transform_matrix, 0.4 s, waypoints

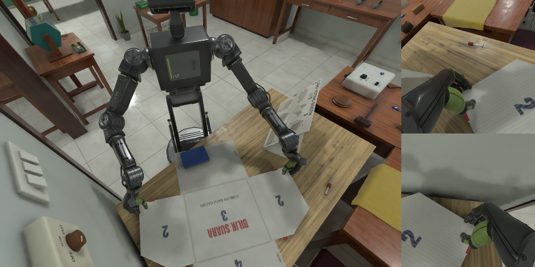R 620 -333 54, 23 33 -91, 10 -94 -32, 29, tips 15 27 124, 21 67 125, 4 75 127, -13 72 123, -27 70 109. L 616 405 54, 23 -32 -92, -7 -95 31, 30, tips 15 -26 125, 21 -68 125, 4 -74 127, -13 -72 123, -27 -70 109. Base. Camera 907 -75 939, -59 10 -80, 22 97 -5
right matrix: 0.968 0.096 0.233 0.620 0.013 -0.943 0.333 -0.333 0.252 -0.319 -0.913 0.054; gripper: 0.029; thumb: 0.015 0.027 0.124; index: 0.021 0.067 0.125; middle: 0.004 0.075 0.127; ring: -0.013 0.072 0.123; little: -0.027 0.070 0.109
left matrix: 0.971 -0.072 0.229 0.616 0.004 -0.948 -0.317 0.405 0.240 0.309 -0.920 0.054; gripper: 0.030; thumb: 0.015 -0.026 0.125; index: 0.021 -0.068 0.125; middle: 0.004 -0.074 0.127; ring: -0.013 -0.072 0.123; little: -0.027 -0.070 0.109
base: 0.000 0.000 0.000

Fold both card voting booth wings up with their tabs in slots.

right matrix: 0.967 0.100 0.232 0.620 0.014 -0.938 0.347 -0.306 0.253 -0.332 -0.909 0.122; gripper: 0.021; index: 0.021 0.067 0.126; middle: 0.005 0.058 0.122; ring: -0.012 0.066 0.121
left matrix: 0.971 -0.074 0.228 0.616 0.005 -0.944 -0.330 0.379 0.239 0.321 -0.916 0.121; gripper: 0.014; middle: 0.004 -0.058 0.122; ring: -0.013 -0.067 0.121
